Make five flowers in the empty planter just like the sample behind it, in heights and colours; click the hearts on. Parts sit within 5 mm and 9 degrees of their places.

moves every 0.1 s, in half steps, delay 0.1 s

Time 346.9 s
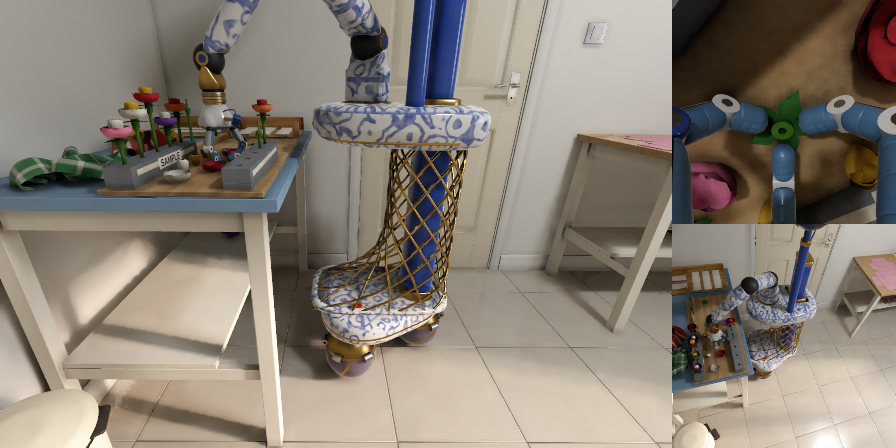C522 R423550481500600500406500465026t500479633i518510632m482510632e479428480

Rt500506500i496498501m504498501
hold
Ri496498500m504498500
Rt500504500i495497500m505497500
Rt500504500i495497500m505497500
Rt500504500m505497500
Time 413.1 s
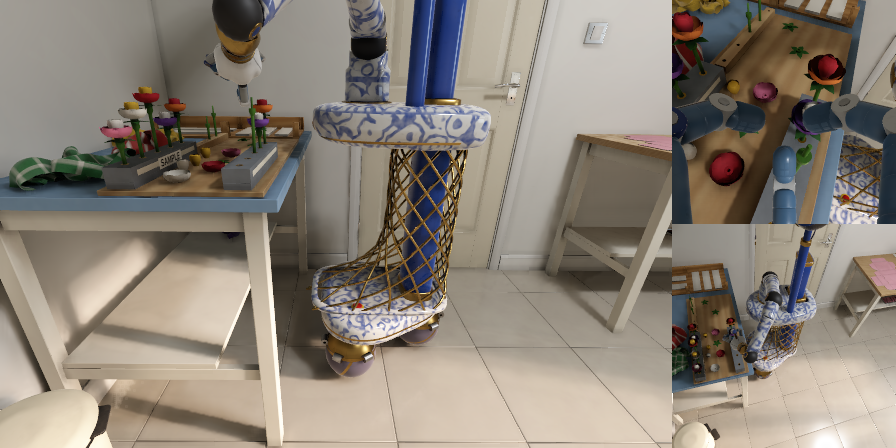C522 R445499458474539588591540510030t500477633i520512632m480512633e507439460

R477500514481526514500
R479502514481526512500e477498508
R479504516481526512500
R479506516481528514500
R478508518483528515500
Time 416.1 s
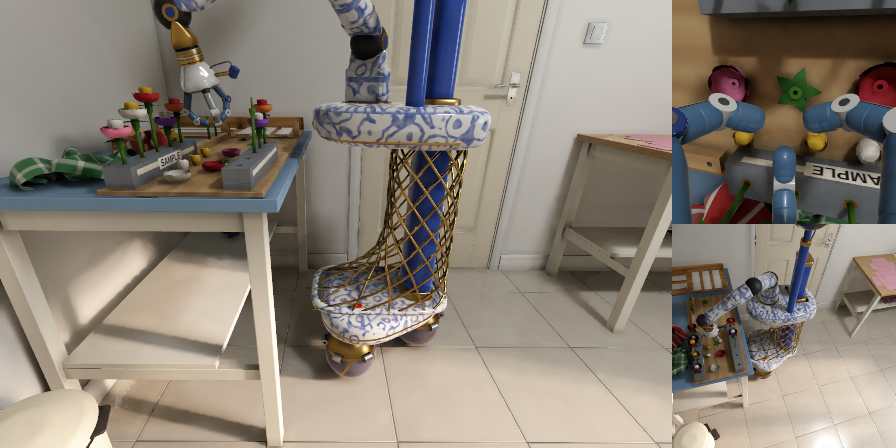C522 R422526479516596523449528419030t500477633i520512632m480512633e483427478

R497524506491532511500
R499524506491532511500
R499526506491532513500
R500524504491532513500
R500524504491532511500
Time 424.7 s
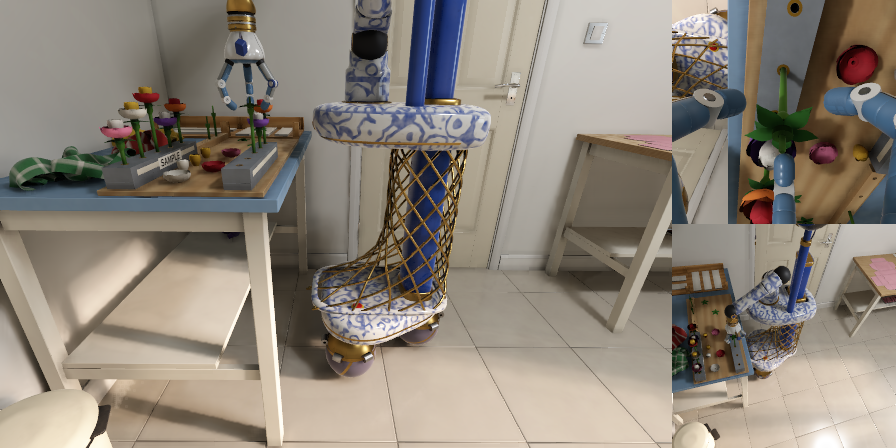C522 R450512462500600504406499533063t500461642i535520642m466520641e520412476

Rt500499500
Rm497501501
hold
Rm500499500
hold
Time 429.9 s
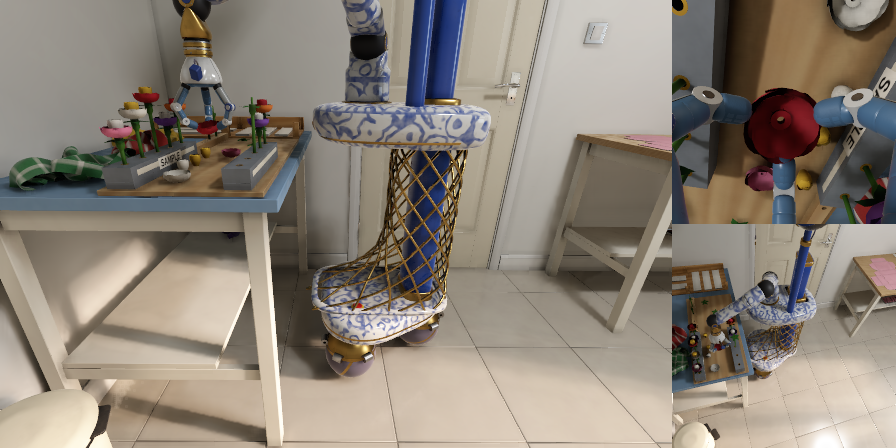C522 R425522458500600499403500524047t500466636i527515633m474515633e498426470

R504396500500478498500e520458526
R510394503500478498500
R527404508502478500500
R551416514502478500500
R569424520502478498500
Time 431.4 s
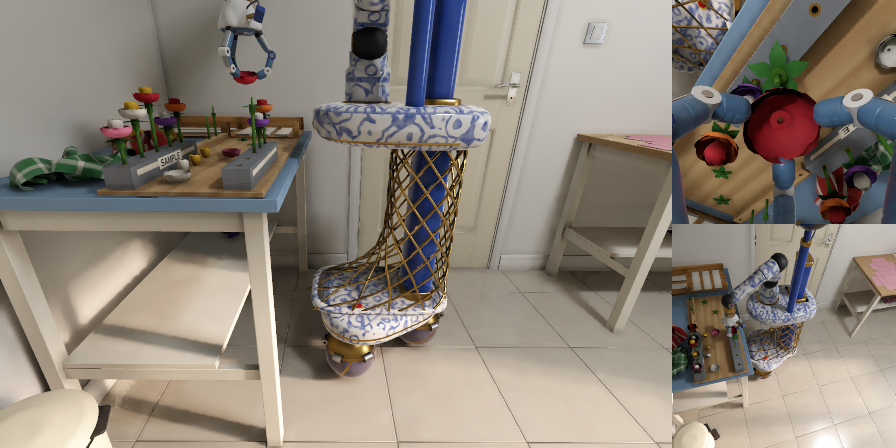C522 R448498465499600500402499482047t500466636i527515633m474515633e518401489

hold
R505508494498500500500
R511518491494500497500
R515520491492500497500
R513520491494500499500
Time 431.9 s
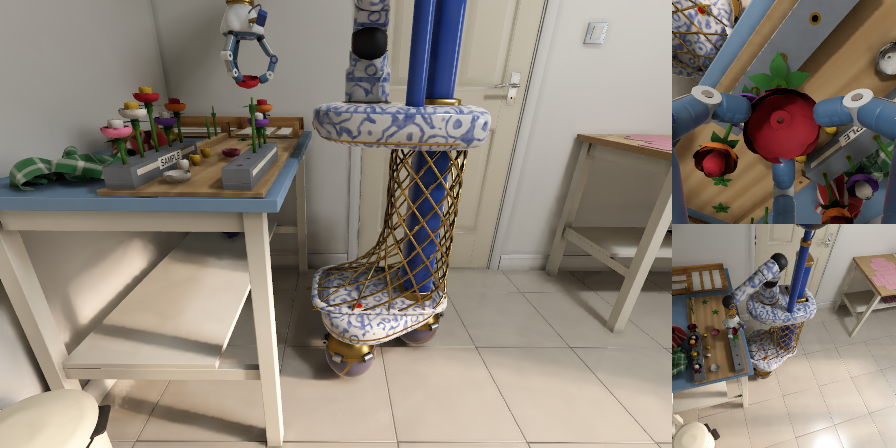C522 R449500463500600497402500482047t500466636i527515633m474515633e518402489

R508522495496500500500
R502524498
R500520500
R500516500e499508488
R494516499
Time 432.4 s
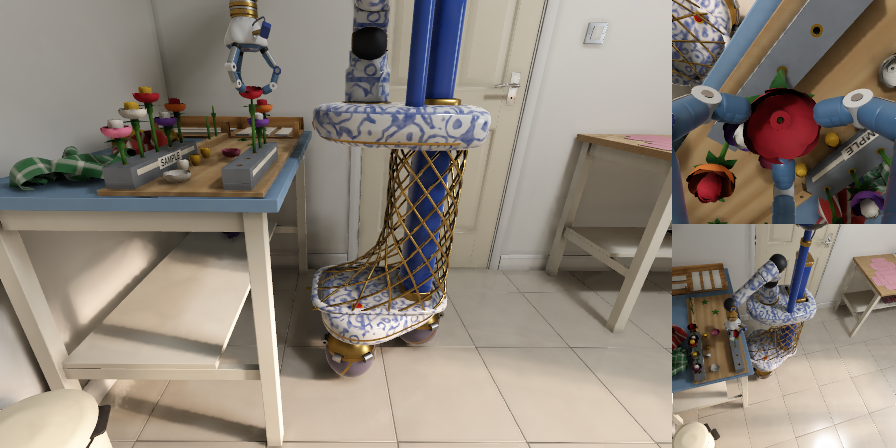C522 R451506462501600495402500482047t500466636i527515633m474515633e517402488

R490516499
R492514501
hold
hold
Rt500503499i496497498m503498500
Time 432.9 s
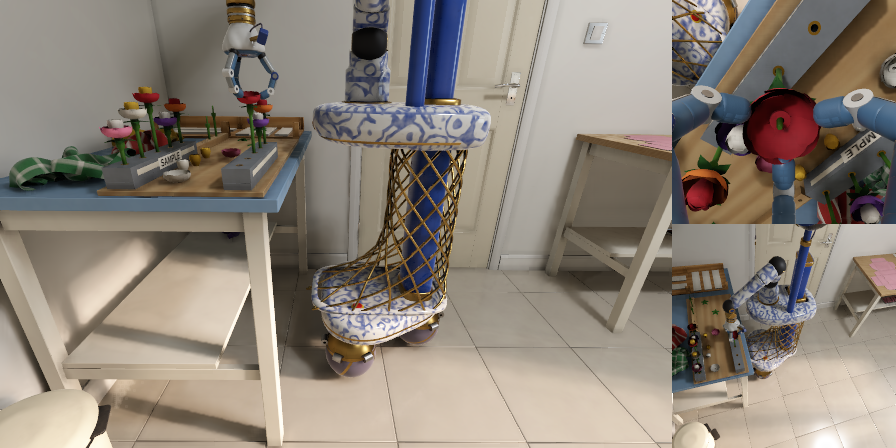C522 R449508462501600495402500482047t500466635i527515633m474515632e516404486

Rt500501500i498499500m501499500
Rt500499501i501500500m499500500
Ri501501500
Rt500497503i502501501m498501501
Ri502502503m498502503
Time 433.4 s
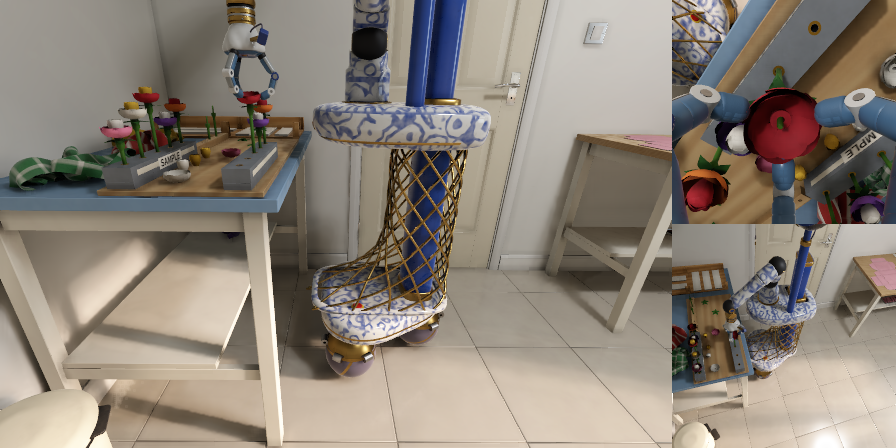C522 R449508462501600495402500482050t500465636i528516633m472515633e516404486

Rt500494506i506504508m494504507
Rt500498503i505503507
Rm497502504
Rt500500499i500500501
Rt500500499
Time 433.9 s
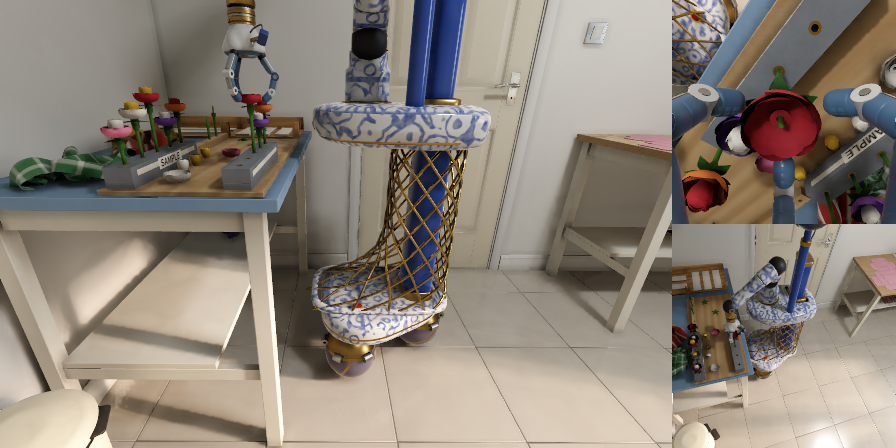C522 R449509462501600495402500482062t500461641i534520641m466519640e516404486

Rt500500499
R500496500
R500480500
R497464506
R481468536
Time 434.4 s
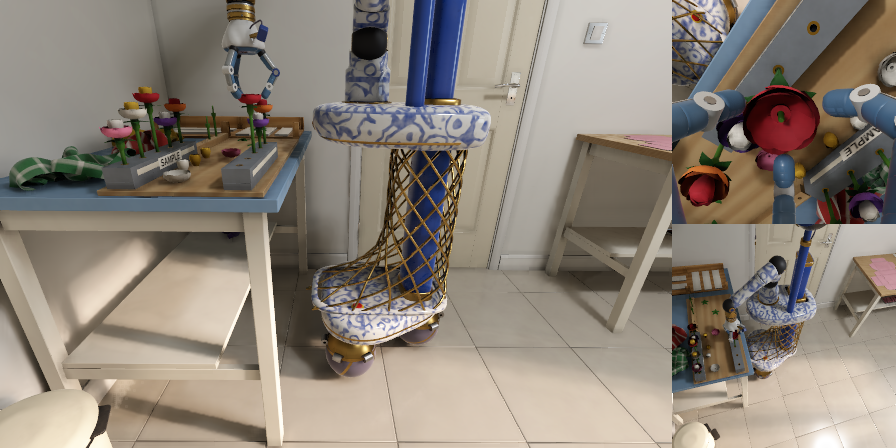C522 R449506462501600495402500482061t500461640i533520641m467519640e516403487

R460482569500498500500
R448496588e464494517
R448504594502496500500e461500513
R450508594504494500500e455502512
R448508594e451504514
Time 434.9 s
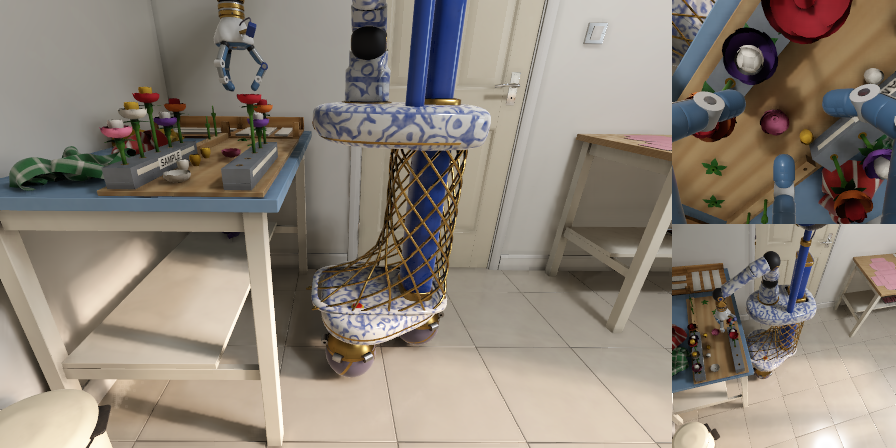C522 R438503482501600495402500479061t500461640i533520641m467519640e509401492

R448508594502496500500e449508514
R448508596502494502500e446510515
R446508596502494502500
R448510594504496502500
R446510596504496502500
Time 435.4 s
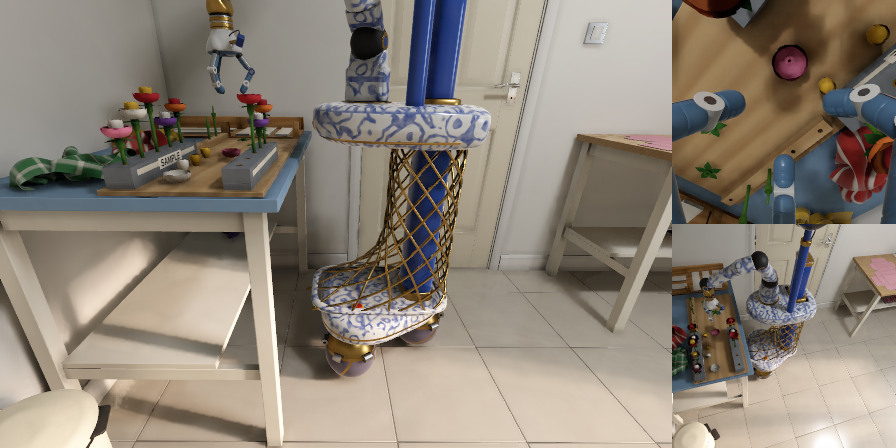C522 R425505506501600496403500475061t500461640i533520641m467519640e495403497

R448510596502494500500
R448508594502494500500e440526525
R448508596504494502500e439530527
R448508596e441530535
R448508594502496502500e440532541
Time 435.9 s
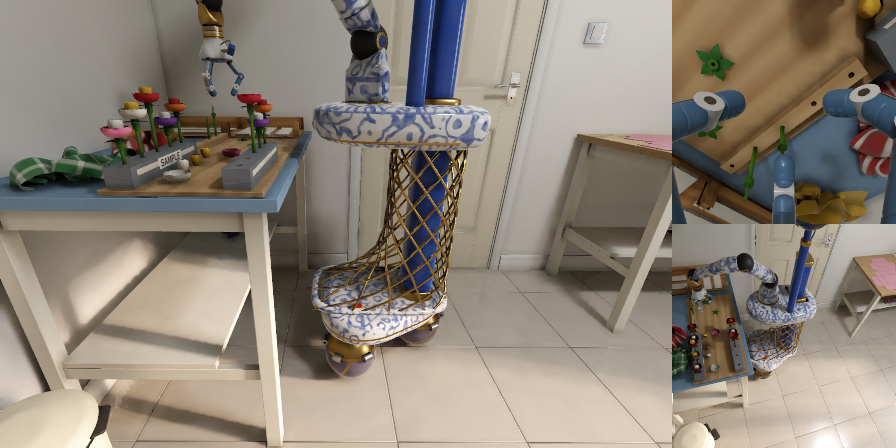C522 R409508534501600498405500469061t500461640i533520641m467519640e477409504

R448510596502494502500e440534545
R448510594502494502500
R448512594502496502500
R452516588502498502500
R462518569
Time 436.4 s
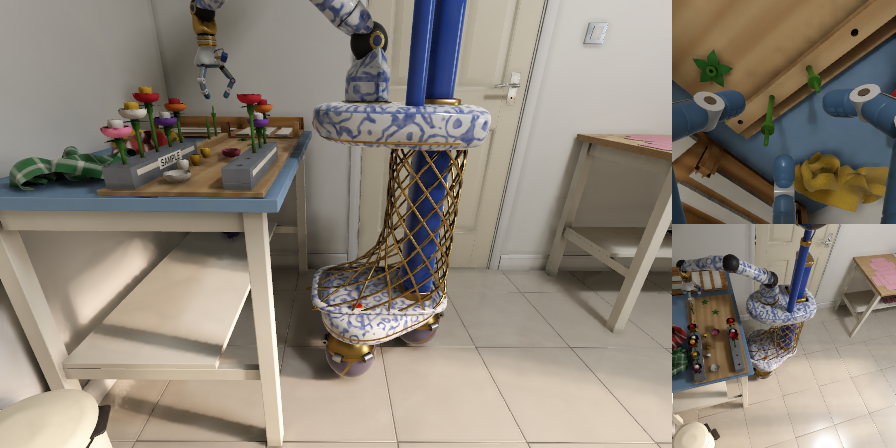C522 R396510558501600499406501466061t500461640i533520641m467519640e461420518

R474518546
R486512523
hold
R500500500
hold
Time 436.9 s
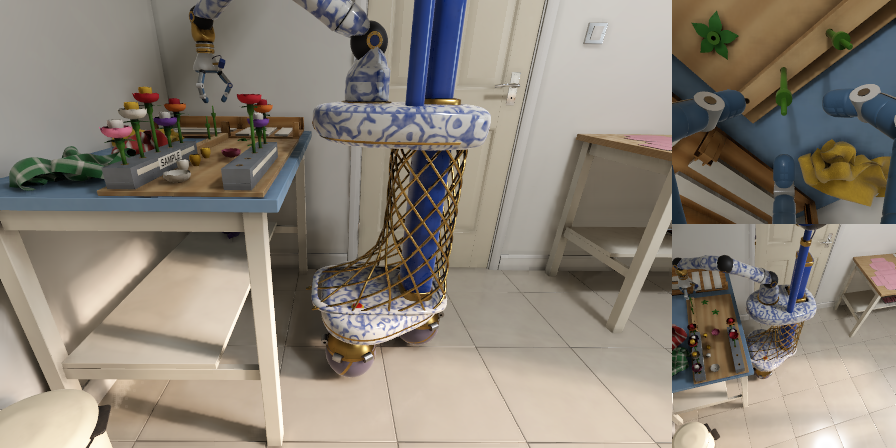C522 R390514569501600500406500465061t500461640i533520641m467519640e454426526

Rt500502498i498498497m503498497
R500502498t500507494i493496492m507496493
R500506498t500512493i490494493m510494493
R500508500i490495495m509494495
R500508500i493496498m507496498
R500508500t500502499
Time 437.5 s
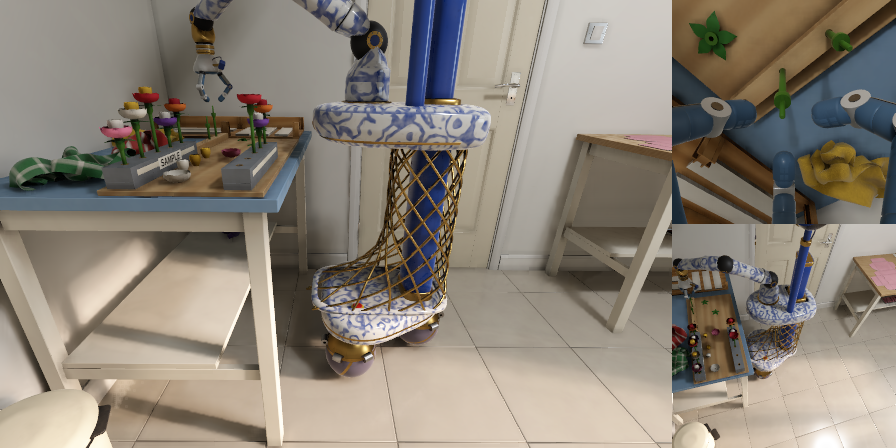C522 R390515569500600500406500465040t500472633i524514633m476514633e454426526

R500512500t500502500
R500524500t500503500i499499500e493514493
R500538500t500495501i496498498m504498498
R500544500t500502500i499500500m500500501
R502542500m500500501
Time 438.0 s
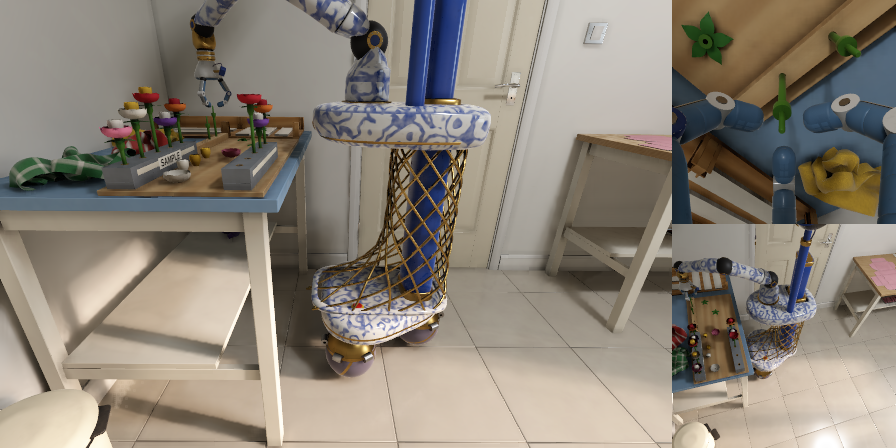C522 R390521569500600500406500465031t500475633i520511632m480511632e452429526

R502526500
R500508498
hold
hold
Rt500503500i498498501m503498500
Rt500505500i496497501m505497500
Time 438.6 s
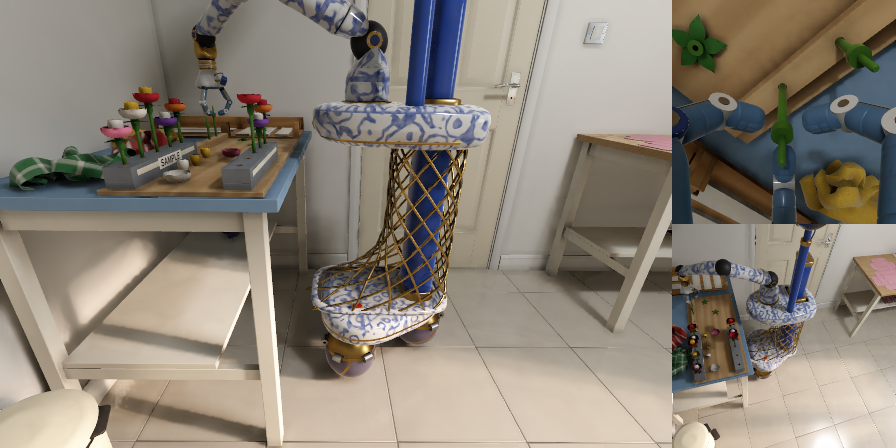C522 R390527569500600500406500465029t500477633i519512632m480511633e451432526

Ri496497500
Rt500504500i495497500m505497500
Rt500504500i495497500m505497500
Rt500504500i495497500m505497500
Rt500504500i495497500m505497500
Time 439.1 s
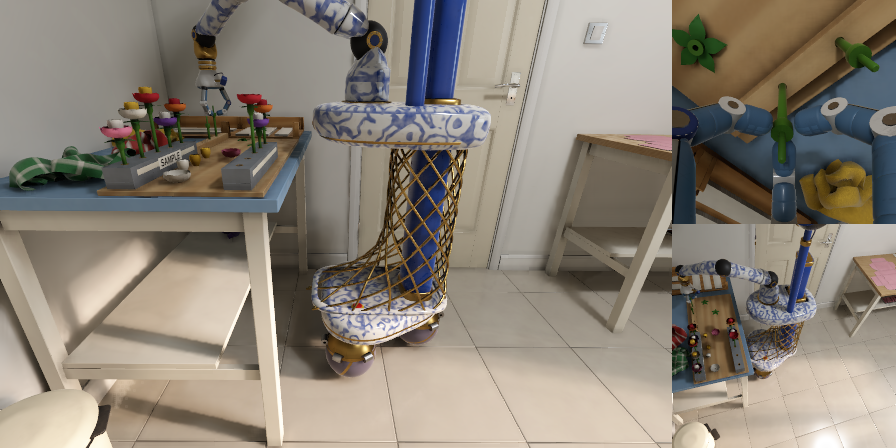C522 R390527569500600500406500465016t500483633i514508633m487508633e451432526

Rt500500499i498499499m501499499
Rt500502497i496498496m504498496
Rt500504496i493496494m506496494
R500496502i493496494m508496494
R500480502
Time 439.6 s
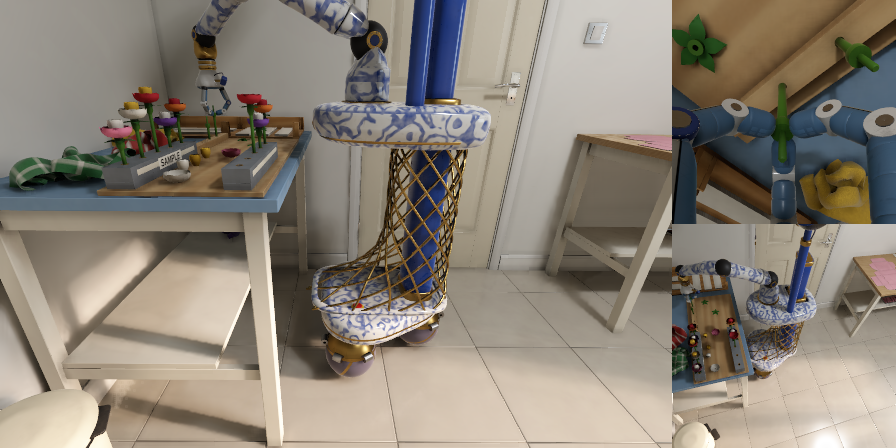C522 R390527569500600500406500465011t500485632i511506632m489506632e451432526

R500458498t500504498m507497496
R508436481i493497496
R517424463
R531432438e546450454
R541448419e553452442
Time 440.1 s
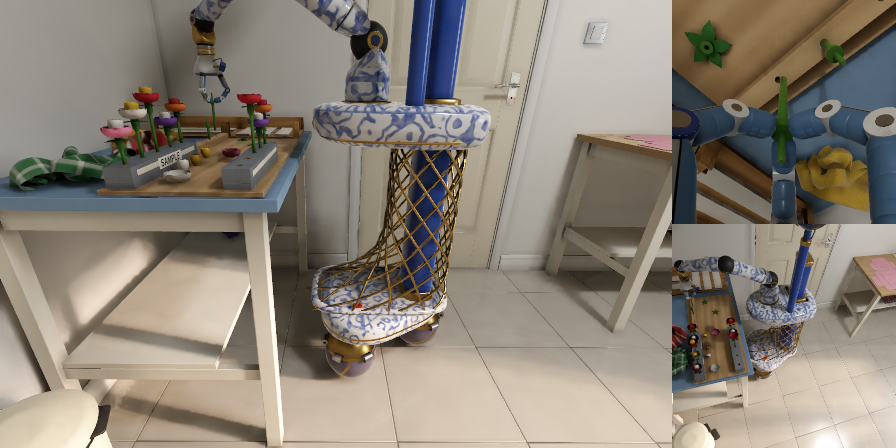C522 R391517566500600500406500465011t500485632i511506632m489506632e456424523

R544460407e559454443
R546466406e561456447
R549468404e564460451
R547466404e566462458
R547468404e565466464
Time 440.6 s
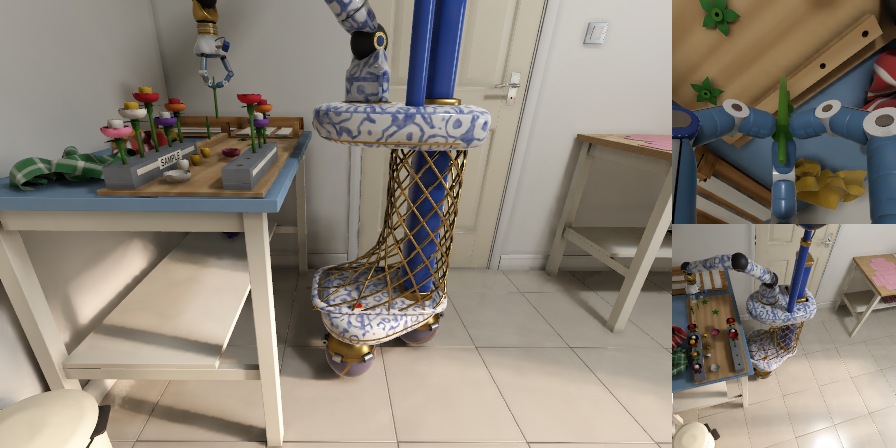C522 R403503541499600500406499465011t500485632i511506632m489506632e473411509

R547468404e565470468
R546468404e567474472
R548468404e564476477
R546468406e562478483
R546466406e557482487
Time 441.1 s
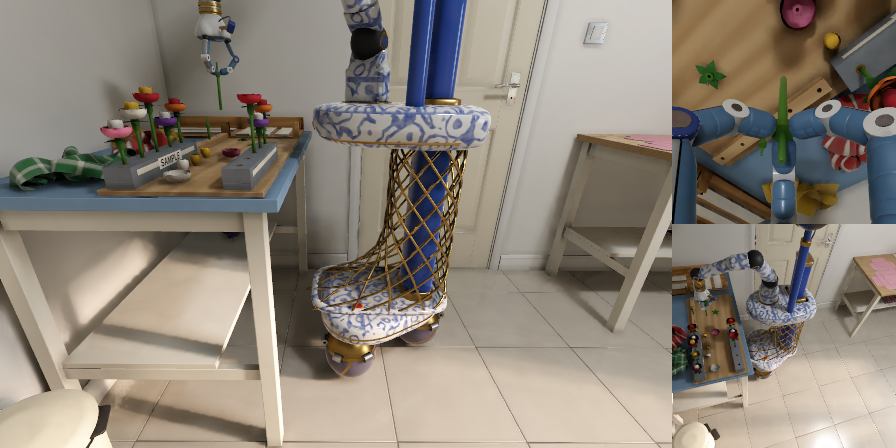C522 R416494515499600500406499465011t500485632i511506632m489506632e491403500

R546468406e555486489
R546468406e551488490
R546468406e547490492
R546468406e543494490
R546468406i494496496m506496496e539498489
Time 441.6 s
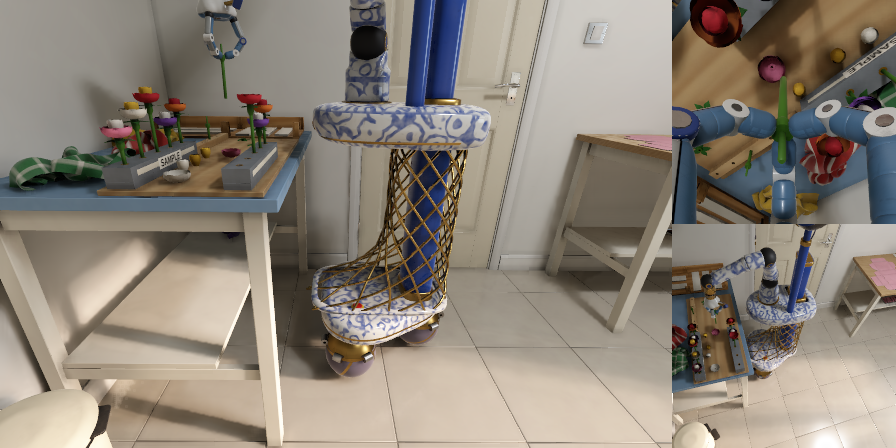C522 R427486492499600500406499465011t500485632i511506632m489506632e506399497

R544468405e533500487
R544468405e529504484
R546470406e526506482
R548476404e524510478
R546488408e521516472
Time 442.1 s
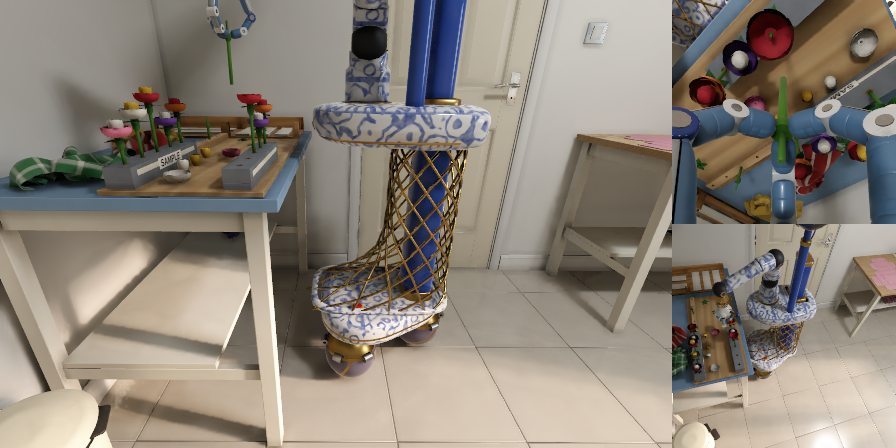C522 R441477463499600500406499465011t500485632i511506632m489506632e516399493

R537524421e515522465
R529564438e509526463
R517592465e505526464
R505604488e499526468
R500608500e493528469
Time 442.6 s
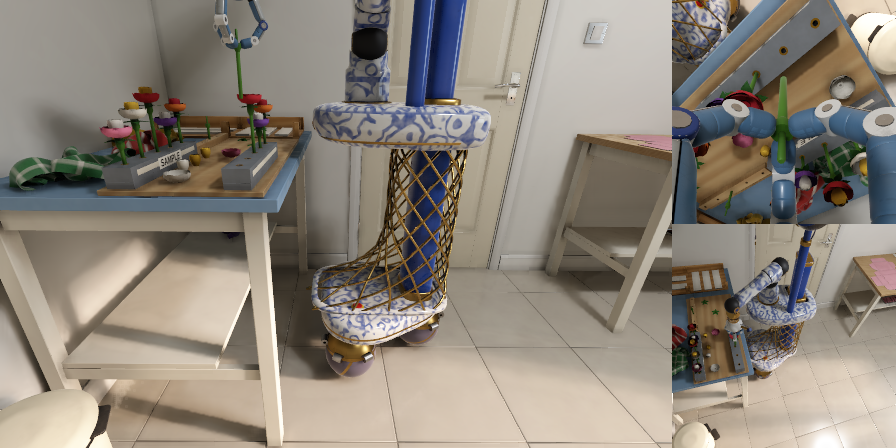C522 R450484445500600501406500465011t500485632i511506632m489506632e519405484

R498606504e491530469
R500584504498500502500
R500558502
R500530502
hold
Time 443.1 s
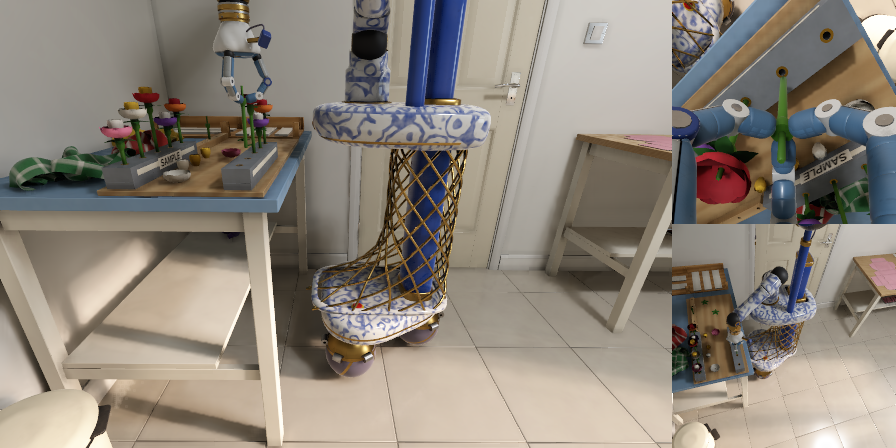C522 R450511444500600500406500465011t500485632i512506632m489506632e516413476

R500500502
hold
hold
R498506502498500496500
R496512504499500494500
